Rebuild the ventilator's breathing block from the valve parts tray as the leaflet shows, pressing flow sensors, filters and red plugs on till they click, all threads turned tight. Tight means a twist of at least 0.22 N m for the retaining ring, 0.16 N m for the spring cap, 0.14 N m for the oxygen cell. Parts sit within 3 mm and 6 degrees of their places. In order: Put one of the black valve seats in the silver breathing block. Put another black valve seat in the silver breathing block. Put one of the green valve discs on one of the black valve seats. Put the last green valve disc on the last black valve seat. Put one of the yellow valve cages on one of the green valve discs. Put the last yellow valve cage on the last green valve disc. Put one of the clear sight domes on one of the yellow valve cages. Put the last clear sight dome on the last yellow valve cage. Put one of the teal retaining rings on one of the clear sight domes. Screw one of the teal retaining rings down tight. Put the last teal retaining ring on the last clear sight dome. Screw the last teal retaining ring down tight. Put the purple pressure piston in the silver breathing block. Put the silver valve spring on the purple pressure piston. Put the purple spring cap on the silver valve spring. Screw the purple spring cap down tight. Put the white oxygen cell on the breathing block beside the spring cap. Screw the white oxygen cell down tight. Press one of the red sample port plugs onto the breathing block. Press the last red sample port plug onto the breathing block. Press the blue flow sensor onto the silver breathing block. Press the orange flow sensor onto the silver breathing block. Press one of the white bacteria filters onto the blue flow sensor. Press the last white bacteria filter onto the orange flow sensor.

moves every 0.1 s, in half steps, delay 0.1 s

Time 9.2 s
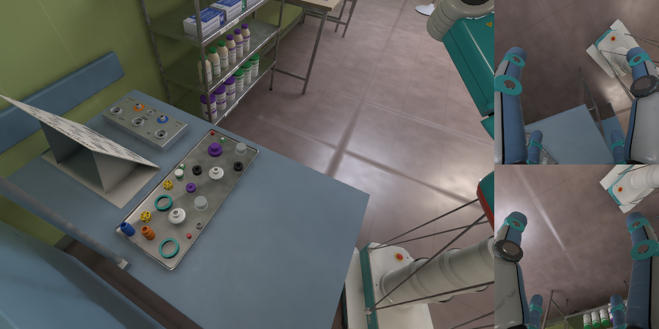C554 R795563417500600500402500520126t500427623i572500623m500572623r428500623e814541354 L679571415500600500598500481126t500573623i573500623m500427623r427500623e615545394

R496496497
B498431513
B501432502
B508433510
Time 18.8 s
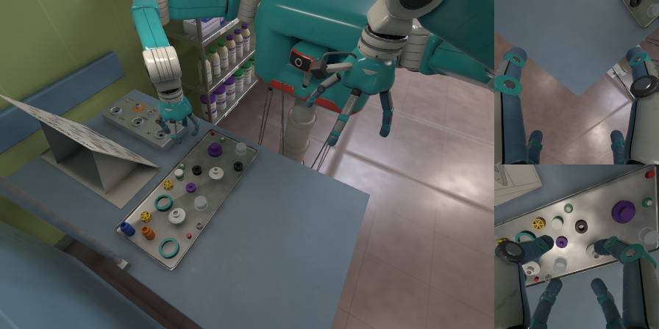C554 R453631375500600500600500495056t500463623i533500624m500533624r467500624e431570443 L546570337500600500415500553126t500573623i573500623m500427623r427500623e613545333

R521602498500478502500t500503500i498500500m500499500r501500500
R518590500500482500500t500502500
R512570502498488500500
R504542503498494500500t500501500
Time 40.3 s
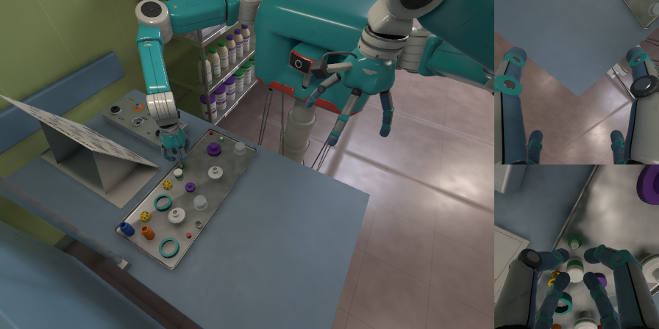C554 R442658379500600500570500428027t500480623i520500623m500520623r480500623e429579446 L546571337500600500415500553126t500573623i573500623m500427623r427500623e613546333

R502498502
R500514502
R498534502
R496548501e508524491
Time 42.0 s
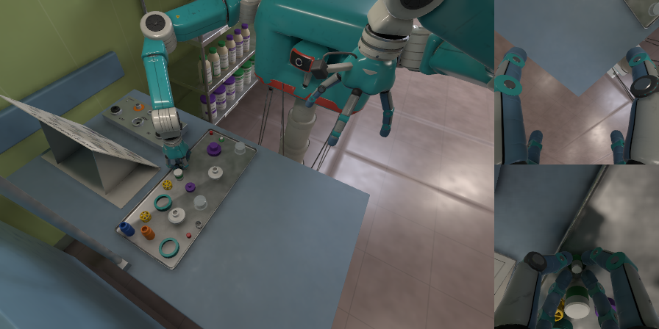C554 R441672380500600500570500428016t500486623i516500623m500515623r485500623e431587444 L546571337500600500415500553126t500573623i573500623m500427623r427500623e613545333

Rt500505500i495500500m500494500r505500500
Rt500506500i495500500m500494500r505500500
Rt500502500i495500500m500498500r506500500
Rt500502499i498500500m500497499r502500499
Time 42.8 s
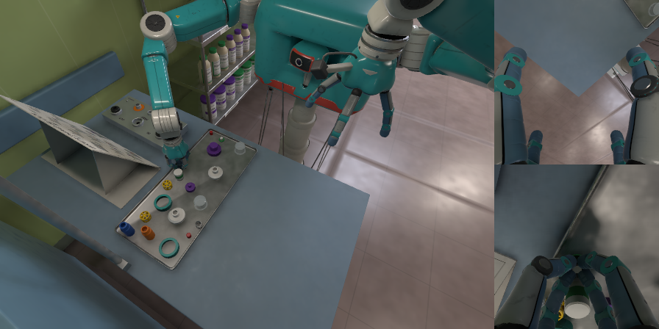C554 R441672380500600500570500428007t500491623i510500623m500511624r490500623e431587444 L546571337500600500415500553126t500573623i573500623m500427623r427500623e613545333

R502468500i487500493
R499440504
R488424520500506500500
R473424541500512500500
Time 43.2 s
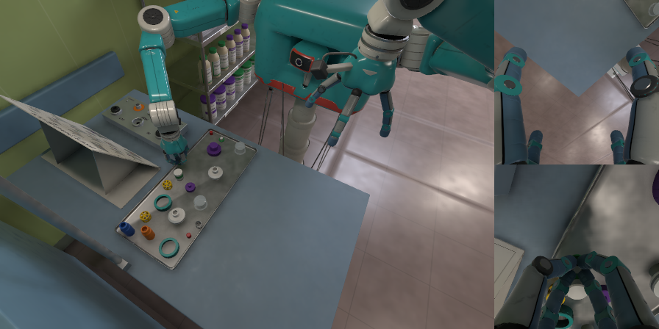C554 R440662381500600500568500427007t500491623i510500623m500511624r490500623e429581448 L546571336500600500415500553126t500573623i573500623m500427623r427500623e613545333

R459438561500518498500
R447456577500522498500e474458578
R442470584500524500500
R441476586500526500500
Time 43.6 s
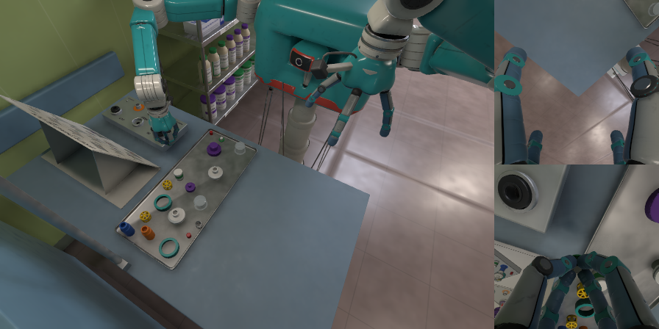C554 R429651396500600500556500417007t500491623i510500623m500511624r490500623e424572464 L545570337500600500415500553126t500573623i573500623m500427623r427500623e613545333

R441486586500524498500
R445498579500522500500
R462518554500516500500
R482534527
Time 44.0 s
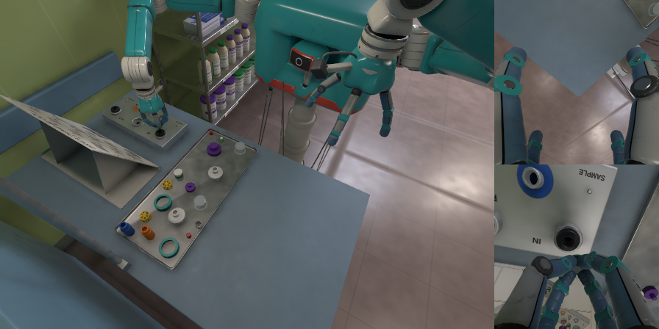C554 R418652412500600499542499409007t500491623i510500623m500511624r490500623e422570479 L546570337500600500415500553126t500573623i573500623m500427623r427500623e613545333

R494526509502502500500
R500508502
hold
hold
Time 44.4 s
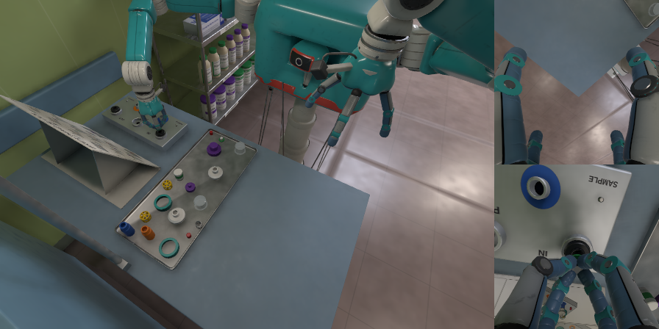C554 R417655413500600500542500409007t500491623i510500623m500511624r490500623e422571479 L546571337500600500415500553126t500573623i573500623m500427623r427500623e613545333

hold
hold
R500502500
R500506498
R502510498
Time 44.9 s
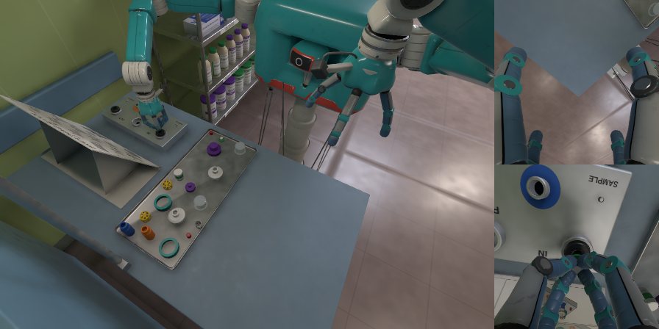C554 R417656413500600500542500409007t500491623i510500623m500511624r490500623e422572478 L546571337500600500415500553126t500573623i573500623m500427623r427500623e613545333

R502508500
R502506500
R500506500
R500506502
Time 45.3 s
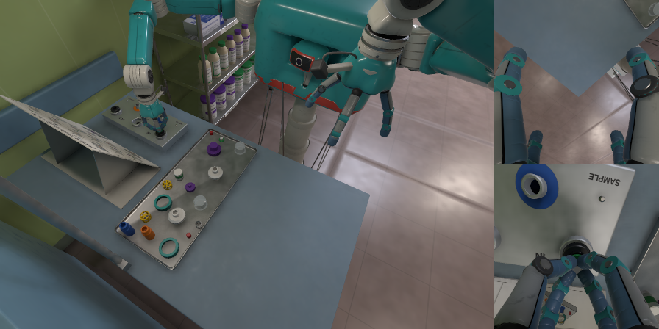C554 R417659413500600500542500409007t500491623i510500623m500511624r490500623e422573477 L546571337500600500415500553126t500573623i573500623m500427623r427500623e613545333

R500504502
R502502502
R502502502
hold
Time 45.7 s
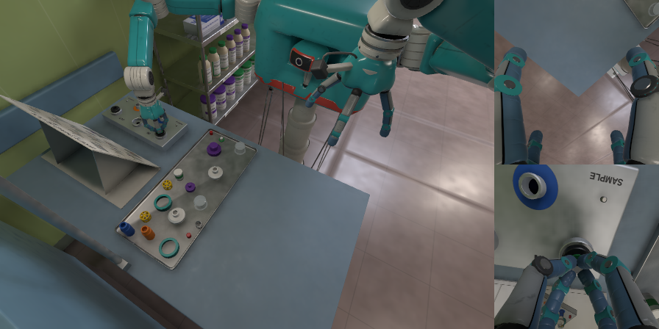C554 R417660413500600500542500409007t500491623i510500623m500511624r490500623e422574477 L546571337500600500415500553126t500573623i573500623m500427623r427500623e613545333

R500500500
hold
hold
R500498502 B500500500
hold
hold
R502498500
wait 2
Rt500505498i493500497m500492496r507500497
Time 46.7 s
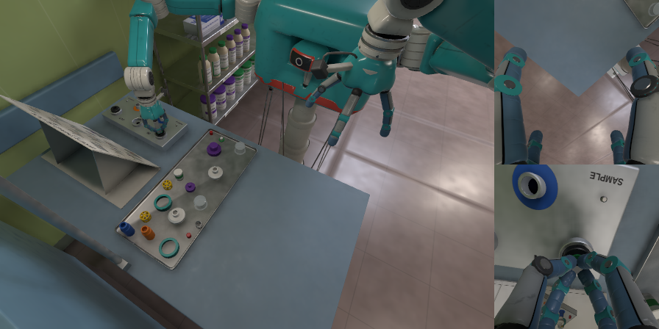C554 R417660413500600500542500409007t500491623i510500623m500511624r490500623e422574477 L546571337500600500415500553126t500573623i573500623m500427623r427500623e613545333

R500496500t500501500i499500500m500499500r501500500
Rt500499500i501500500m500502500r499500500
Rt500497500i503500500m500503500r497500500
R502498502t500496499i504500499m500503499r496500499
Rt500492499i508500499m500507499r492500499
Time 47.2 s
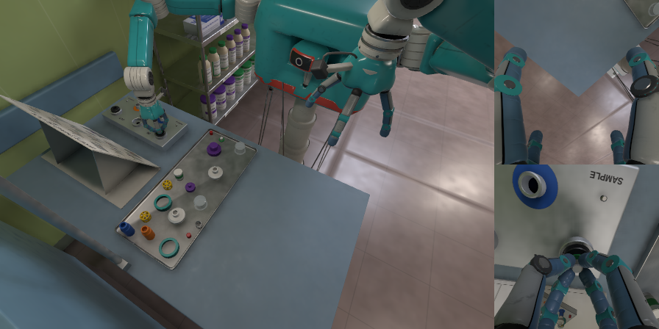C554 R417660413500600500542500409013t500488624i513500623m500514624r487500623e422574477 L546571337500600500415500553126t500573623i573500623m500427623r427500623e613545333

Ri506500500m500506500r494500500
Rm500504500
R502492500
R508470502
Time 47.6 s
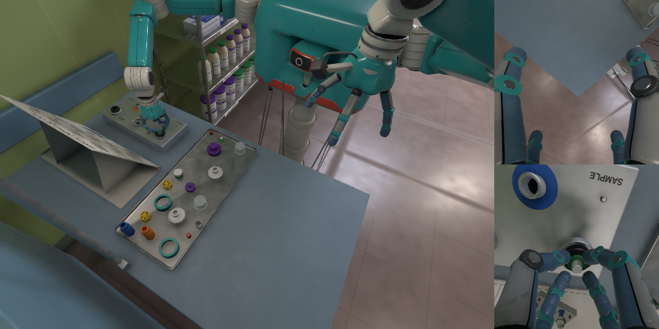C554 R417659413500600500542500409024t500481623i519500623m500519623r482500623e422574477 L546571337500600500415500553126t500573623i573500623m500427623r427500623e613545333

R520450502t500498500i502500500m500502500r498500500
R552452505500496500500
R585466505500494500500t500499500
R601480504500494500500
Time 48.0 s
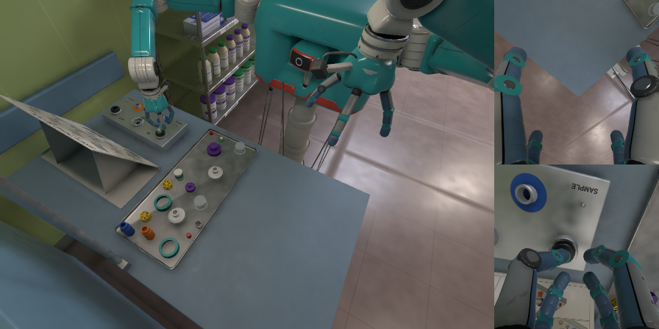C554 R428651413500600500544500410028t500479623i520500623m500520623r480500623e422569480 L546571337500600500415500553126t500573623i573500623m500427623r427500623e613545333

R607492504500494500500
R607498504500492498500
R607498506500492498500e501506465
R605498505500494500500e503506454
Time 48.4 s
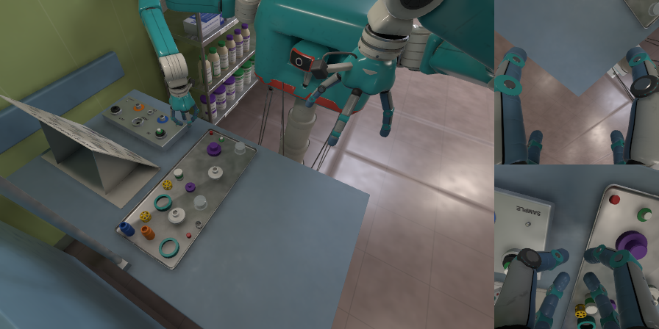C554 R451650413500600500548500412028t500479623i520500623m500521623r480500623e422570475 L546570337500600500415500553126t500573623i573500623m500427623r427500623e613545333

R605500505500494500500
R605510505500494500500
R593516503500494500500
R565530503
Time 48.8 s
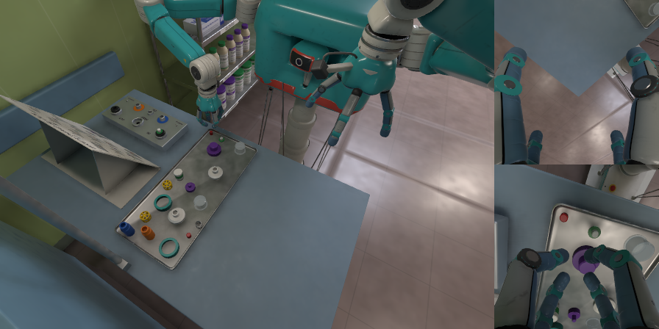C554 R473652414499600500552500415028t500479623i520500623m500521623r480500623e424575462 L546571337500600500415500553126t500573623i573500623m500427623r427500623e613545333

R534536503500498498500
R514526503
hold
hold
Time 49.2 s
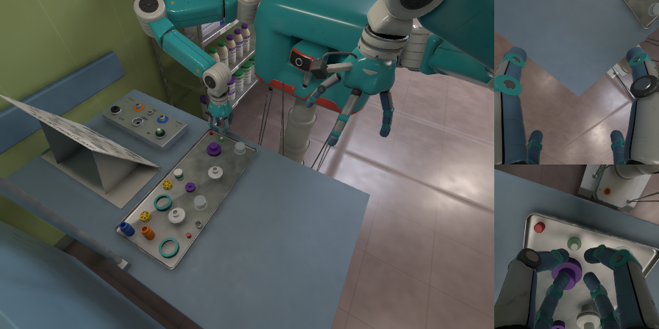C554 R477658414500600500553500415028t500479623i520500623m500521623r480500623e425580458 L546571337500600500415500553126t500573623i573500623m500427623r427500623e613545333

hold
R500468502
R500442502
R500440502
R500456502
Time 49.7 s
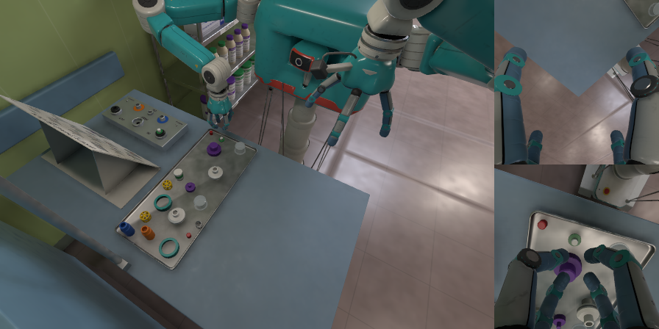C554 R477650414500600500553499415028t500479623i520500623m500521623r480500623e425574460 L546571337500600500415500553126t500573623i573500623m500427623r427500623e613545333

R500476500
hold
hold
hold
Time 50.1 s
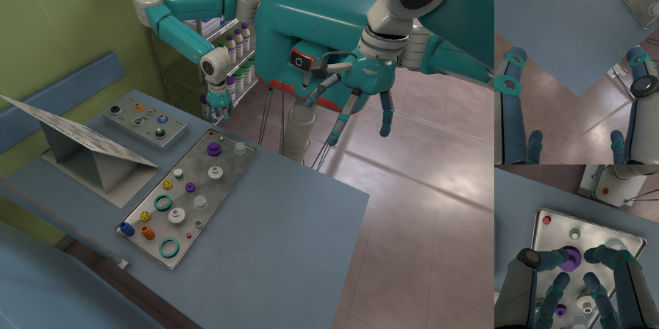C554 R477646414500600500553500415028t500479623i520500623m500521623r480500623e425573460 L546571337500600500415500553126t500573623i573500623m500427623r427500623e613545333

R500522502500504500500
R500546502500508500500
R498562500500510500500
R498566500500510500500
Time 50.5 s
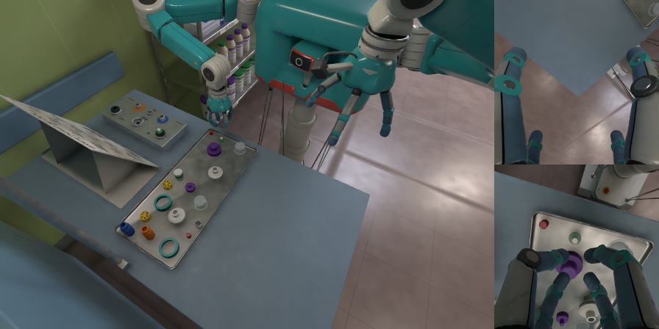C554 R476655414500600500549500413028t500479623i520500623m500521623r480500623e425579459 L546571337500600500415500553126t500573623i573500623m500427623r427500623e613545333

R498568500500510500500
R498566500500512500500e505540495
R500556502e508532491
R500540502498504502500
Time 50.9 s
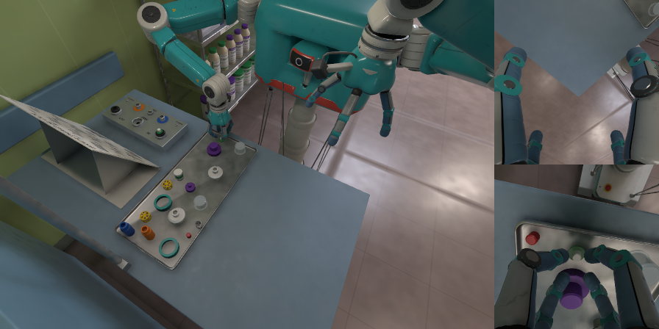C554 R476669414500600501543500409028t500479623i520500623m500521623r480500623e426587458 L545570337500600500415500553126t500573623i573500623m500427623r427500623e613545333

R500520500
hold
R502498500500500500500
R502496502
hold
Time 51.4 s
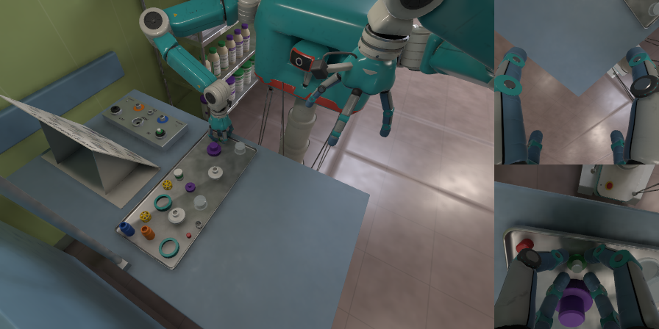C554 R476672414500600500542500409028t500479623i520500623m500521623r480500623e427589458 L546571337500600500415500553126t500573623i573500623m500427623r427500623e613545333

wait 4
R500494502
R502492502t500504500i496500500m500495500r504500500
Ri495500500r505500500
Rt500504500m500494500r505500500
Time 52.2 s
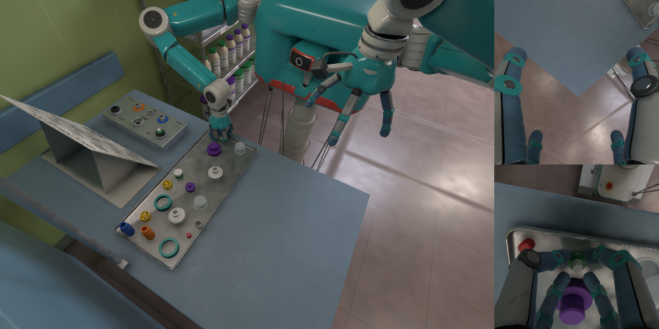C554 R476672414500600500542500409022t500482623i518500623m500518624r482500623e426589458 L546571337500600500415500553126t500573623i573500623m500427623r427500623e613545333

Rt500504500i495500500m500494500r506500500
Rt500504500i495500500m500494500r506500500
Rt500504500i495500500m500494500r506500500
Rt500504501i495500500m500494500r506500500
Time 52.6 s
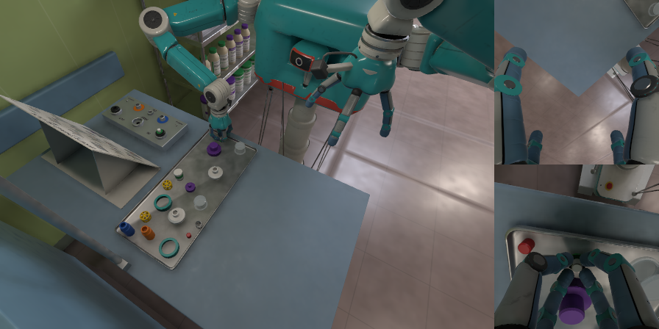C554 R476672414500600500542500409012t500487623i513500623m500512624r488500624e426589458 L546571337500600500415500553126t500573623i573500623m500427623r427500623e613545333

Rt500504500i495500499m500494499r506500499
Rt500501499i497500499m500496498r504500498
Rt500504497i492500496m500491495r508500495
Rt500508495i487500493m500487492r513500492
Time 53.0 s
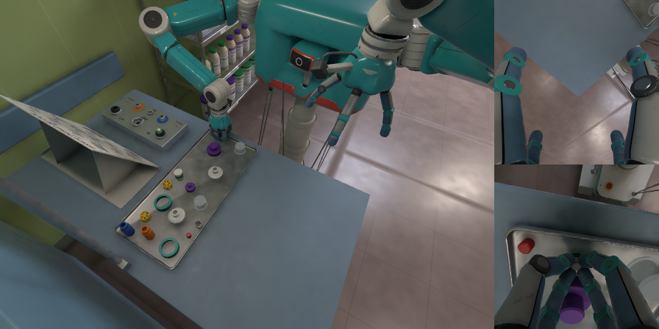C554 R476671414500600500542500409009t500488623i512500624m500510624r490500624e426589458 L546571337500600500415500553126t500573623i573500623m500427623r427500623e613545333

Rt500509495i486500492m500486492r514500492
R500494500
R500468502
R497438504500502500500
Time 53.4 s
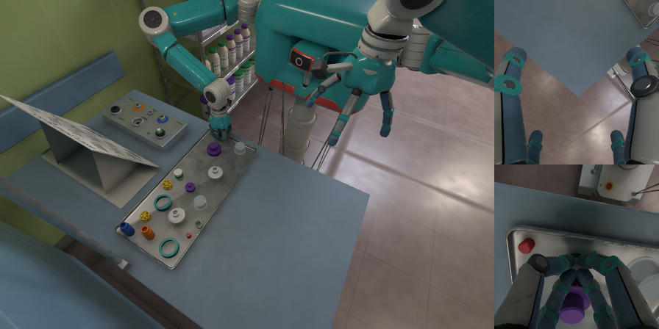C554 R476669414500600500542500409007t500489623i511500623m500509623r491500623e426587458 L546571337500600500415500553126t500573623i573500623m500427623r427500623e613545333

R476426509500508500500
R447430518500514500500
R421450525500520500500
R405472527500522500500
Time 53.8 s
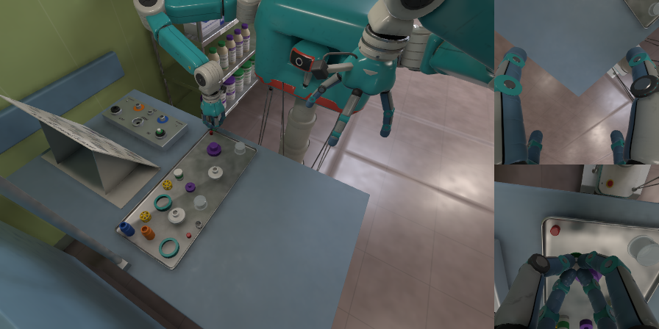C554 R465655417500600500533500405007t500489623i511500623m500509623r491500623e423576469 L546571337500600500415500553126t500573623i573500623m500427623r427500623e613545333

R398484530500524500500
R396488530500526500500
R394490529500526500500
R394490529500526500500
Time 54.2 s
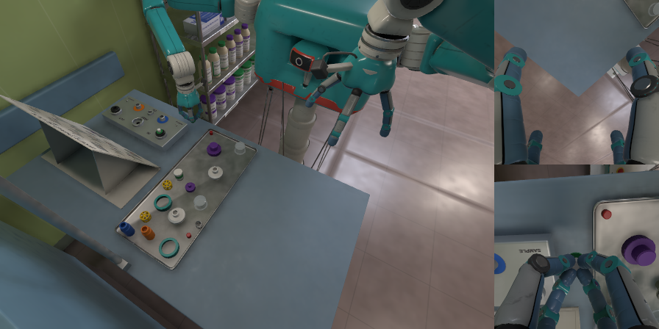C554 R443653423500600500514500401007t500489623i511500623m500509623r491500623e423569486 L546571337500600500415500553126t500573623i573500623m500427623r427500623e613545333

R396490530500524500500
R396490530500524500500e508480532
R395490532502526502500
R394490529500526502500
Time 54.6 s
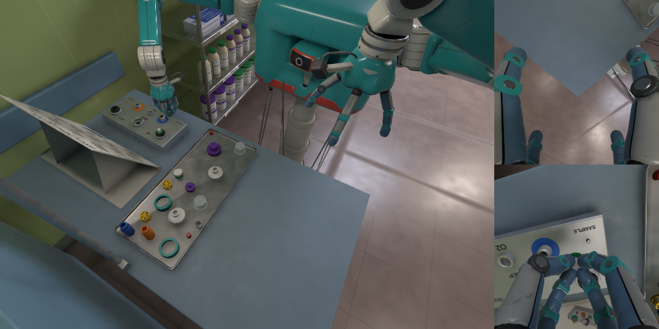C554 R420651430500600500495500400007t500489623i511500623m500509623r491500623e424565494 L546571337500600500415500553126t500573623i573500623m500427623r427500623e613545333

R394490531500524500500i487499492m500488493r512499493
R394490531500524500500
R394490529500526502500
R396490530500526502500
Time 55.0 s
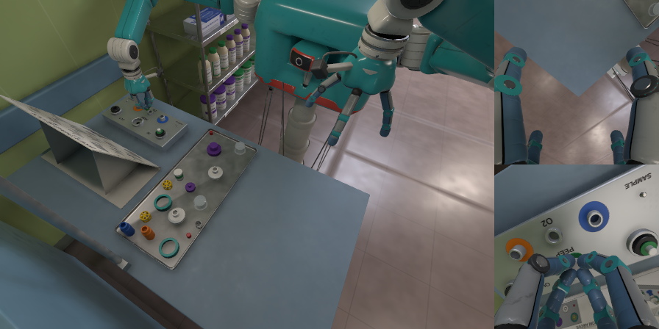C554 R396649437500600500476500403007t500489623i511500623m500509623r491500623e425565496 L546571337500600500415500553126t500573623i573500623m500427623r427500623e613545333

R396492530500526500500
R396492530500524500500i487499493r512499493
R396498530500524502500t500504498i493500496m500491495r509500495e488528457
R402510529500524502500t500504498i492500496m500489494r510500495e490534447
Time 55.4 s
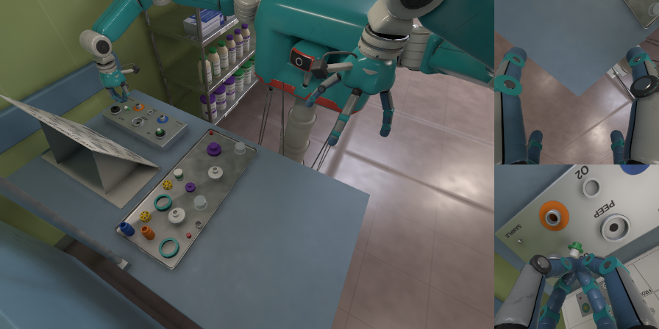C554 R374649443500600500459500409001t500492621i507500621m500506622r494500621e423570490 L546571337500600500415500553126t500573623i573500623m500427623r427500623e613545333

R435524519500516502500t500499502i501500502m500499501r500500501
R471520510t500501502i500500502m500497501r502500501
Ri498500502r503500501
Rt500505500i496500500m500495499r505500500
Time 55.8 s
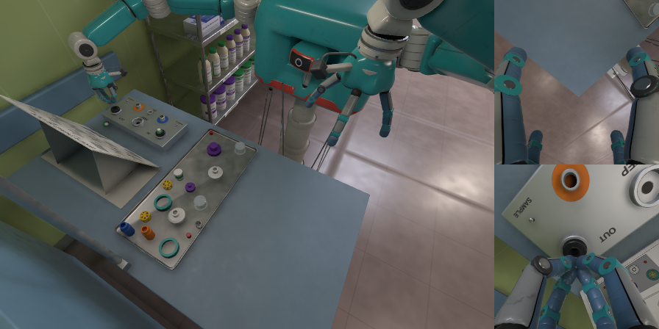C554 R365653446500600500453500412003t500491623i508500623m500508624r492500624e422575484 L545571337500600500415500553126t500573623i573500623m500427623r427500623e613545333

Rt500506500i494500500
R500498500t500503498i496500498m500494497r505500497
Rt500506497i492500496m500490495r510500495
Rt500506496i491500495
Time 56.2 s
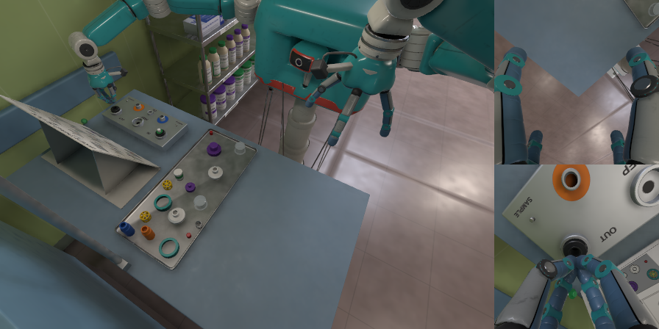C554 R365653445500600500453500412002t500492624i507500624m500507625r493500624e422575484 L545571337500600500415500553126t500573623i573500623m500427623r427500623e613545333

Rm500490495
hold
Ri492500496
hold
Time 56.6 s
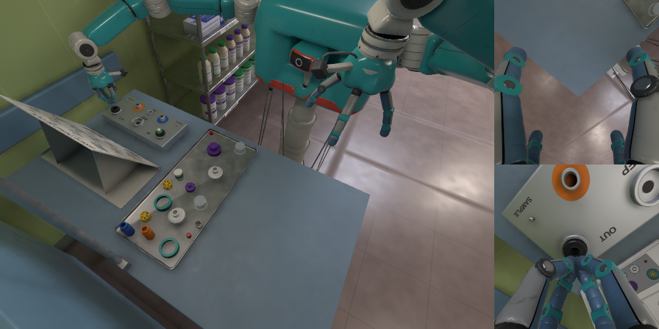C554 R365653445500600500453499412001t500493624i507500624m500507625r494500625e422575484 L546571337500600500415500553126t500573623i573500623m500427623r427500623e613545333

hold
Rm500491495
Rr508500495
Ri493500496
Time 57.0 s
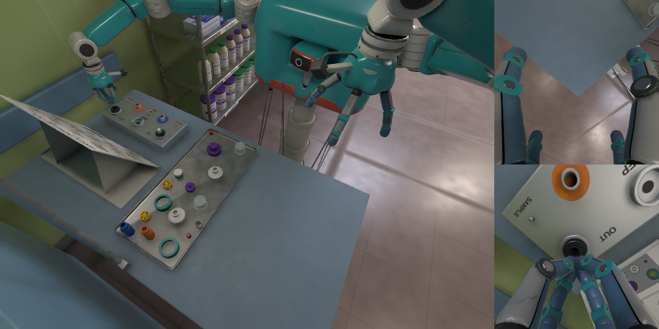C554 R365653445500600500453499412001t500493624i507500624m500507625r494500624e422575484 L546571337500600500415500553126t500573623i573500623m500427623r427500623e613545333

Rt500505497
Rr508500496
hold
Rm500492495
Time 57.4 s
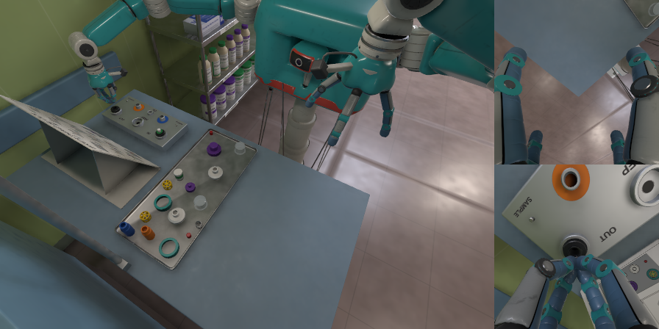C554 R365653445500600500453499412001t500493624i507500624m500507624r493500624e422575484 L546571337500600500415500553126t500573623i573500623m500427623r427500623e613545333

Rm500492496r508500496
hold
Rm500492496
hold
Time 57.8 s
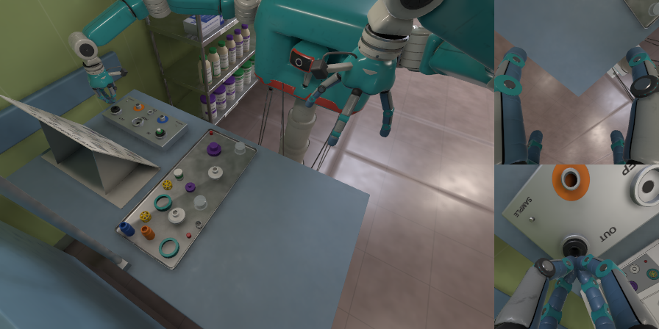C554 R365653445500600500453499412001t500493624i507500624m500507625r493500624e422575484 L546571337500600500415500553126t500573623i573500623m500427623r427500623e613545333

Rr507500496
hold
hold
Rt500504497i494500496
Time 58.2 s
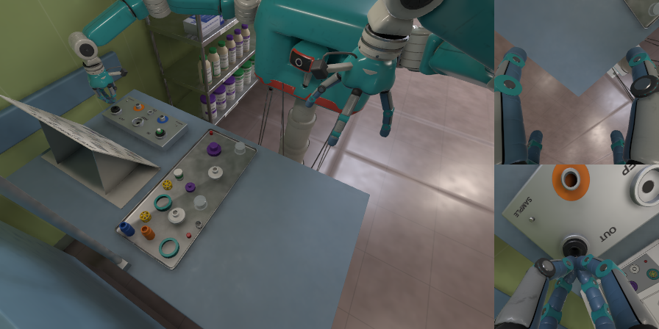C554 R365653445500600500453499412001t500493624i507500624m500507625r493500624e422575484 L546571337500600500415500553126t500573623i573500623m500427623r427500623e613545333

hold
Rm500493495
Ri494500497m500493496
R502500519m500493496
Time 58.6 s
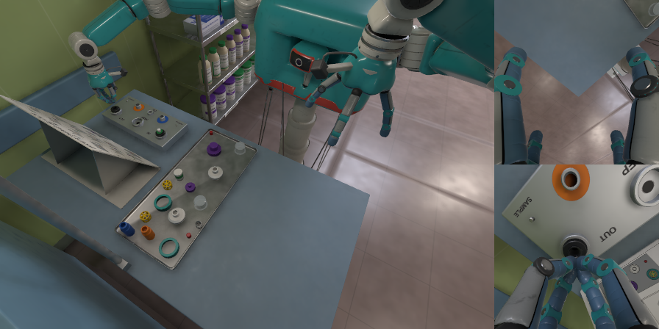C554 R365653445500600500453499412001t500492623i507500623m500507624r494500624e422575484 L546571337500600500415500553126t500573623i573500623m500427623r427500623e613545333

R505506546500502500500
R507510573500506500500r506500496
R510514592500506500500m500493496
R512516602500506500500
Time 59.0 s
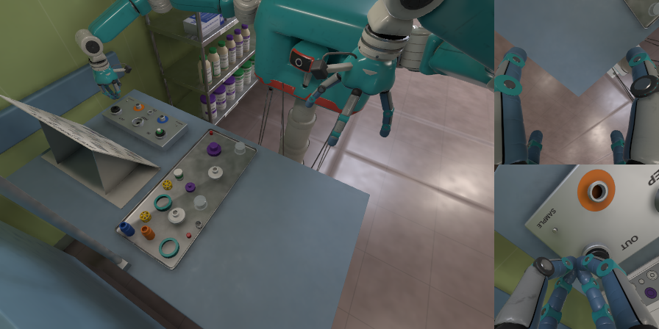C554 R367655459499600500450500413001t500492623i507500623m500507624r493500623e424573494 L546571337500600500415500553126t500573623i573500623m500427623r427500623e613545333

R511516604500506500500
R511516604500506500500t500504498
R512516602500506500500
R510516602500506500500
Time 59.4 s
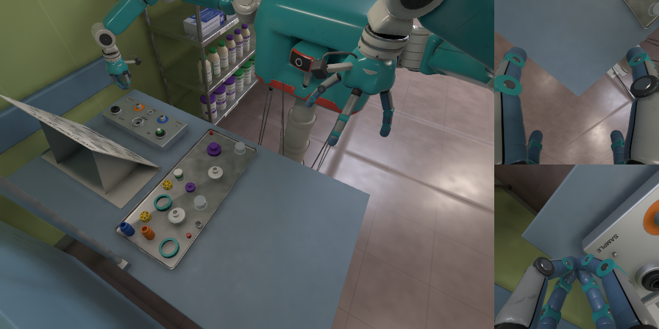C554 R369659482499600500446499416001t500492623i507500623m500507624r493500623e427570507 L546571337500600500415500553126t500573623i573500623m500427623r427500623e613545333

R509516604500506498500m500494497r506500497
R509516604500508500500
R511518604500508500500i495500497
R512520602500506500500
